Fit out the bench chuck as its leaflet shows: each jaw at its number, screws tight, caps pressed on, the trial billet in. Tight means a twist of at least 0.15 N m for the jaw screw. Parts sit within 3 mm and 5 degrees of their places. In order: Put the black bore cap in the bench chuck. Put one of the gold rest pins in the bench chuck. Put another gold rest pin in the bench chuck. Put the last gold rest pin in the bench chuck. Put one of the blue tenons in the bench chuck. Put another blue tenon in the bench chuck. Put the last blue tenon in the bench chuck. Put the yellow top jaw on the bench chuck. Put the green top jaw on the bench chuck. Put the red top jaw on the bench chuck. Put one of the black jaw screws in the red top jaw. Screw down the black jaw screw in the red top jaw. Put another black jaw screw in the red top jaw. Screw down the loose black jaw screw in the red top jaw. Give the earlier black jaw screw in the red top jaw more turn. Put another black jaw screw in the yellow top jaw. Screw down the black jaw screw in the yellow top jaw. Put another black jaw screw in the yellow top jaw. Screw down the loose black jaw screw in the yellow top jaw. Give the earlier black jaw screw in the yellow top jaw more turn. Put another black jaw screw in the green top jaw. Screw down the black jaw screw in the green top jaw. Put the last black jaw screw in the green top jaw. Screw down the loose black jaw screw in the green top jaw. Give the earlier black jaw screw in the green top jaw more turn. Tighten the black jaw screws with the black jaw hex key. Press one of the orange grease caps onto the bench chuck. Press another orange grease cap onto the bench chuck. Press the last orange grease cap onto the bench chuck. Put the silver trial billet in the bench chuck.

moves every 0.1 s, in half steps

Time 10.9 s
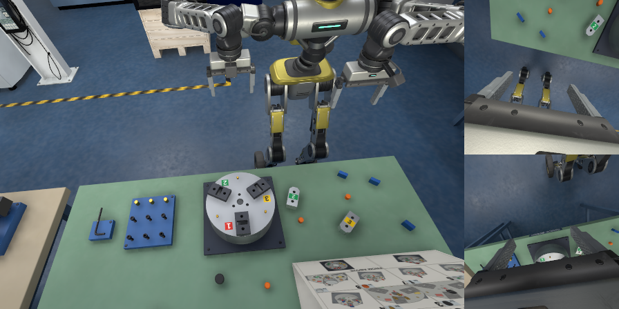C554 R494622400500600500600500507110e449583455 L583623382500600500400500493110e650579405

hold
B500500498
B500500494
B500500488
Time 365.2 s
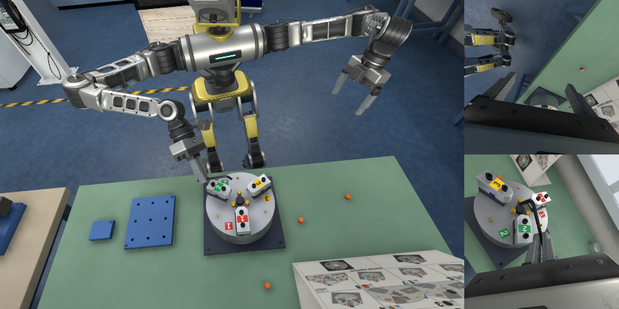C554 R471644332539563433470440426005e381606392 L584632395476596489541499409100e612606467

R398530492536522468500 L540536597512502477500
R398528490535524469500 L537536592511500478500
R399530492537524472500 L533534585511500480500
R399532492538526473500 L528532570509502484500
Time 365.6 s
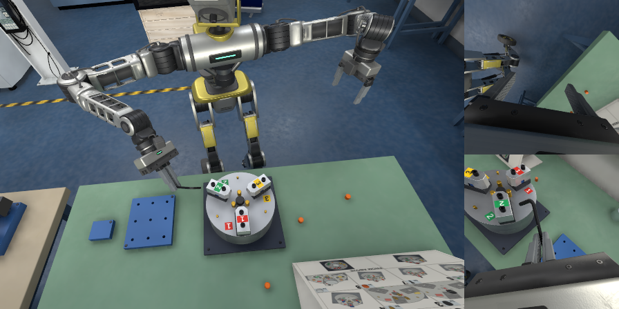C554 R449651330544571444446472421005e368612406 L592639415492600496541499409100e612613482

R399532492538526473500 L522528556509502486500
R401532493538526475500 L518522542506500489500
R401534493539528477500 L512516529504500493500
R401536493540528480500 L506510515
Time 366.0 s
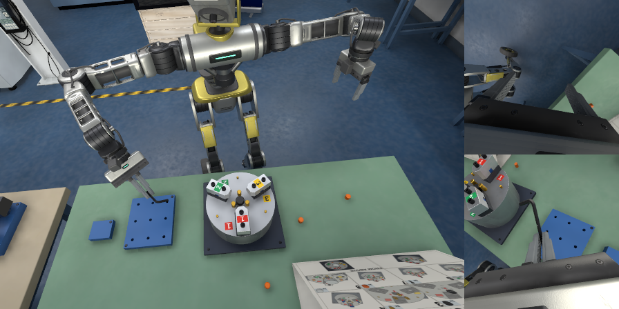C554 R427658328548576456428506431005e363616414 L595644425500600500540500408100e611617490

R401536493540528481500 L503504505
R401536493539528483500
R401536493539530483500
R401540493539530485500e511498478 Le501500498
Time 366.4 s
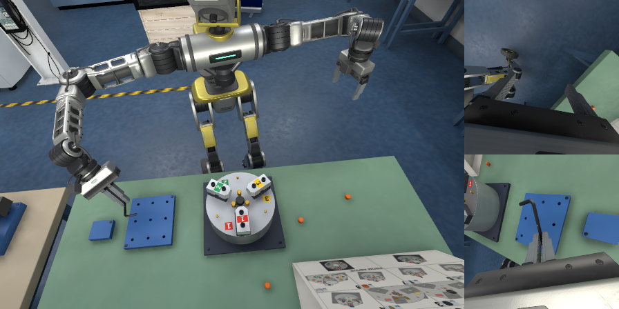C554 R406666327551580469418534453005e363617414 L596645425500600500540500408100e611617490

R403542493540528488500
R412538492537526491500
R420538495532524492500
R432534495527522496500
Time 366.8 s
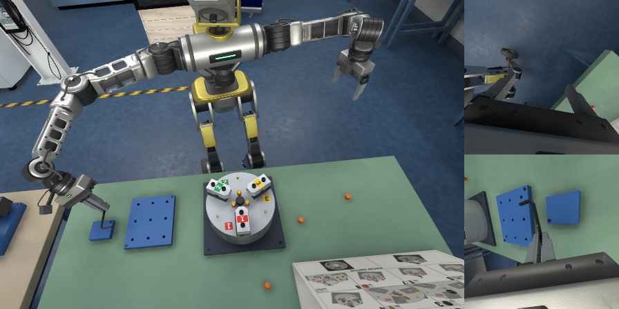C554 R386674325553583482416550481005e368618406 L596645425500600500540500408100e611617490

R449530496520518496500
R472526497511510499500
R490524499
R498520499
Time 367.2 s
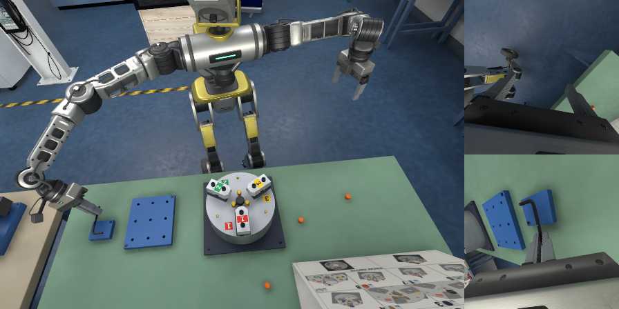C554 R379680325553583485415553493005e372620400 L596645425500600500540500408100e611617490

R500516500
R500514500
R500510500
R500506500
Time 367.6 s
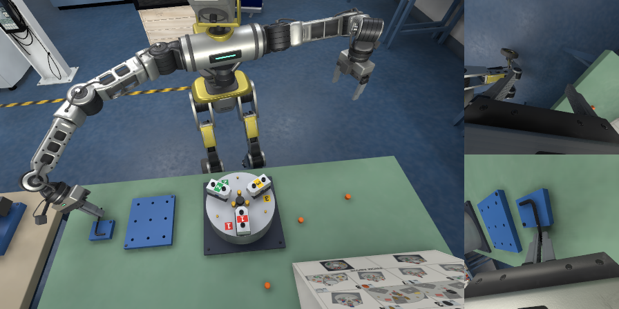C554 R379683325553584485415552493005e373621400 L596645425500600500540500408100e611617490

hold
R500502500
hold
hold
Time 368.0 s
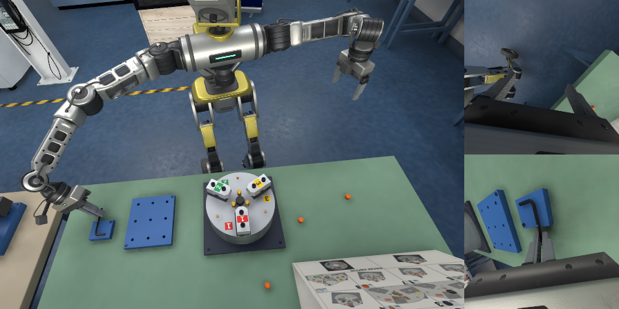C554 R379683325553583485415553493005e373622400 L596645425500600500540500408100e611617490

R500502500502500501515
hold
hold
hold
R498498499
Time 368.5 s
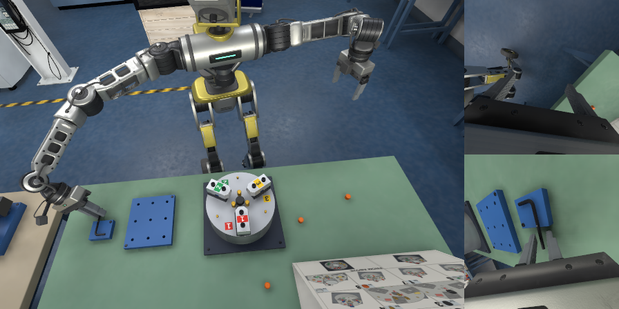C554 R379684325553584486415552493020e373622399 L596645425500600500540500408100e611617490

R496492501
R493486502
R485476506
R482470505
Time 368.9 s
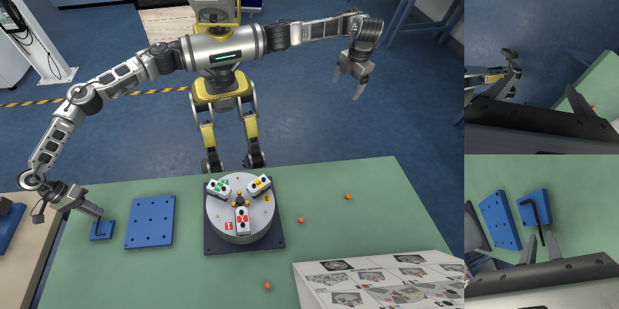C554 R378681325553584486415552493020e373621400 L596645425500600500540500408100e611617490

R486466504
R497466503
R508456515501498503500
R515446530501498509500
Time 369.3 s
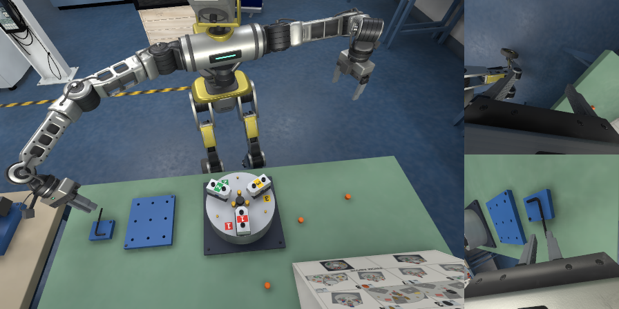C554 R377673327552584486415552493020e370618403 L596645425500600500540500408100e611617490

R524442550503500516500
R531442565506500521500
R537444573505498523500
R538448578507498523500
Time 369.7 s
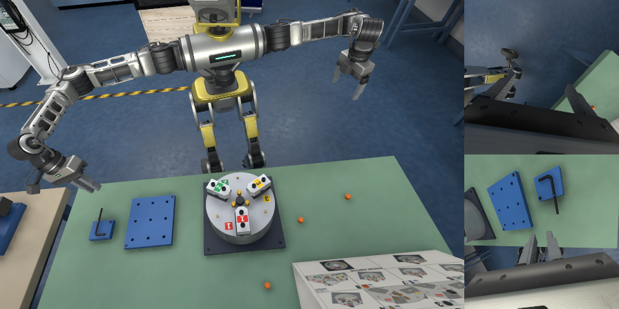C554 R383660340540591489408539494020e362615418 L596645425500600500540500408100e611617490

R539452580507498523500
R539454580509498524500
R540458583509498524500
R540462583509498524500
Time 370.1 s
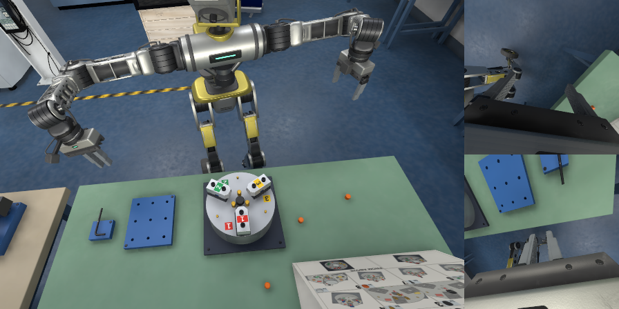C554 R391650357522597493403522495020e358617427 L596645425500600500540500408100e611617490

R538466578509498524500
R533474572508498521500
R530482562507496517500
R525490552508498515500
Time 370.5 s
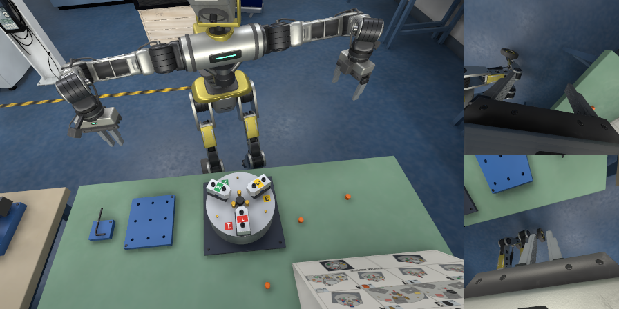C554 R398644372506600497400506494020e358617430 L596645425500600500540500408100e611617490

R519500538506498513500
R513506525504498508500
R506506515
R503502505502500501500
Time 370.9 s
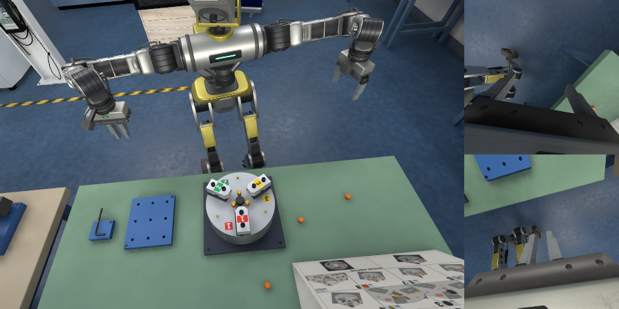C554 R401645378500600499400500493020e358617430 L596645425500600500540500408100e611617490

hold
hold
B501500500
B507500500
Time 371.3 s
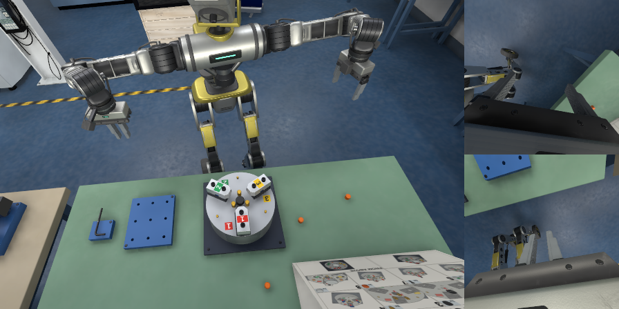C554 R401645378500600499400500493020e358617429 L596645425500600500540500408100e611617490

B518500500
B531500500
L501500496500500500500 B542500500
B551500500
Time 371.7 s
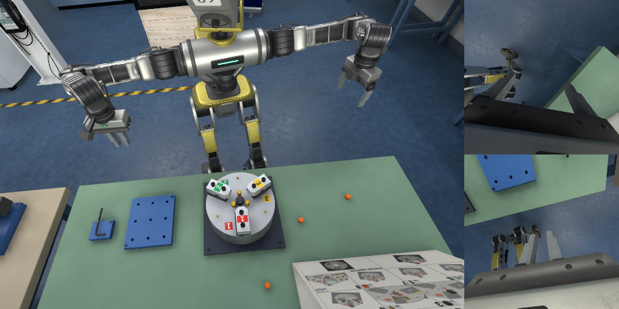C554 R404645367500600499400500493020e361617418 L599645414500600500540500408100e614617479

B558500500
B563500499
B565500499
B565500500
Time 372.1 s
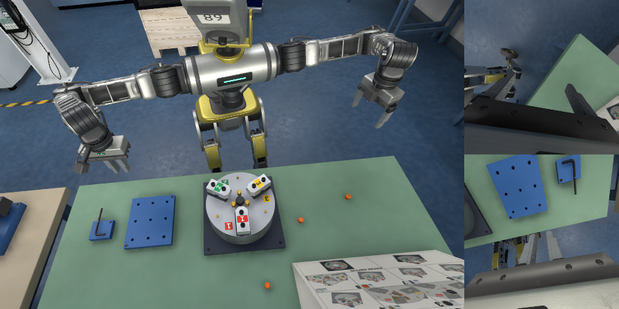C554 R410645341500600500400500494020e367617392 L605645388500600500540500408100e620617453

B561500500
B555500500
B547500500
L499500502 B537500500
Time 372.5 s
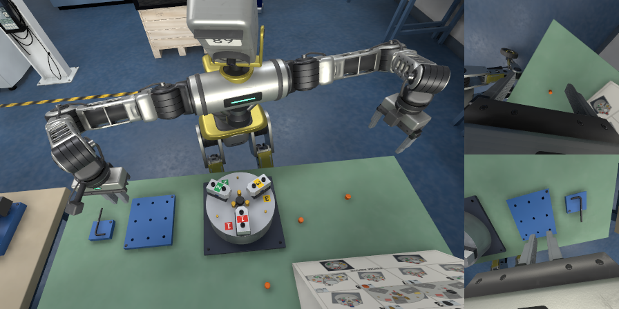C554 R416645317500600500400500494020e372617369 L611645364500600500540500408100e625617429

B525500500
B513500500
hold
hold
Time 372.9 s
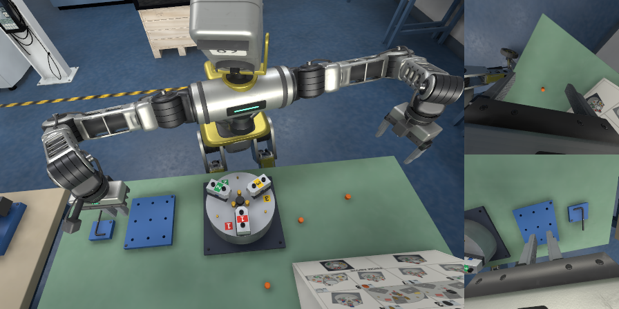C554 R417645311500600500400500494020e374617362 L612645357500600500540500408100e627617422

hold
hold
hold
L484496491
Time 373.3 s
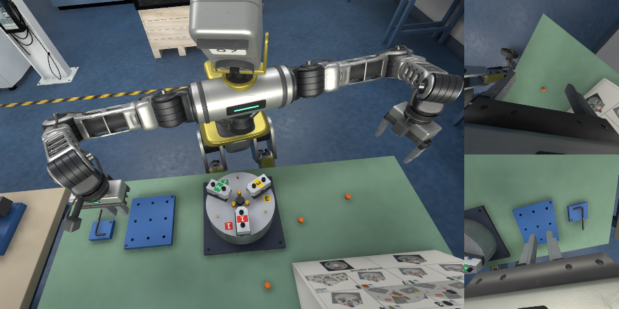C554 R417645311500600500400500494020e374617362 L612645357500600500540500408100e627617423

L466494481500502500460
L447500470500502500460
L433510461500502500460
L421520453500504500468
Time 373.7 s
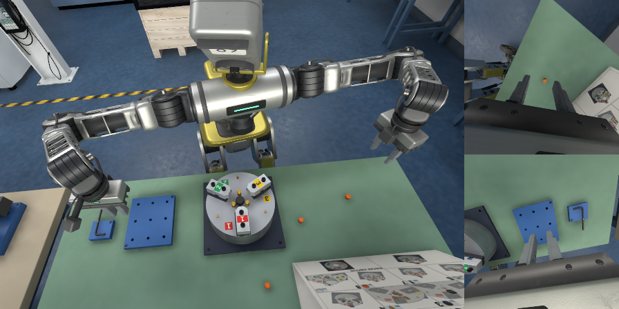C554 R417645311500600500400500494020e374617362 L600646350500600500539500408031e628613414

L414526449
L412530448499502502500
L414534449499504502500e489470412
L414538449
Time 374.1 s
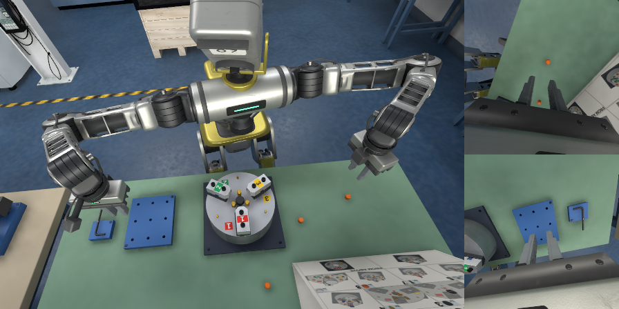C554 R417645311500600500400500494020e374617362 L581653339500600501536501407028e628607396

L416538449498502499500
L415542451500502500500
L416544449499504502500
L418546450
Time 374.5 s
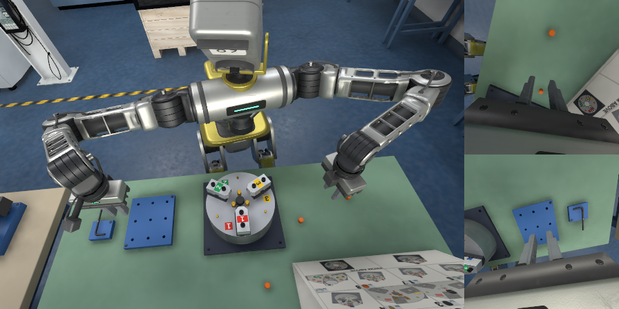C554 R417645311500600500400500494020e374617362 L563662328500600501534501406028e621605374

L421548453497502501500
L428548455498502499500e450508422
L439548461498502499500e454510436
L453546470497502501500e464518455
